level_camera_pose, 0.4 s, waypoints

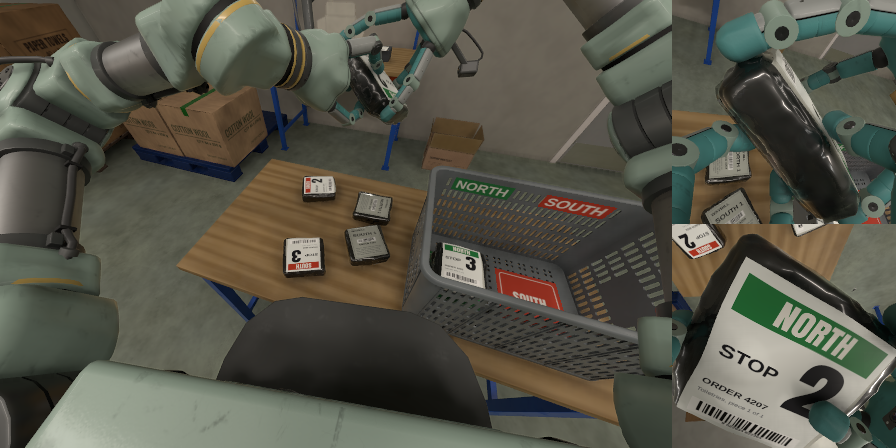R 70 144 446, -65 75 8, -57 -42 -71, 142, tips 0 -73 148, 71 40 146, -73 41 145. L 40 145 424, 59 41 69, 64 -76 -9, 44, tips 0 39 147, 20 -16 145, -21 -15 145. Base. Camera 1311, 0 77 64, 100 0 0
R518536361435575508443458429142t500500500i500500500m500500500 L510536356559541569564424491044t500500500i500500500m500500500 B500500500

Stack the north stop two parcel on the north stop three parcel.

R519537363435575508443458429128t500530503i460478506m540478506 L508535354560541569564423491085t500517500i526489501m475488501
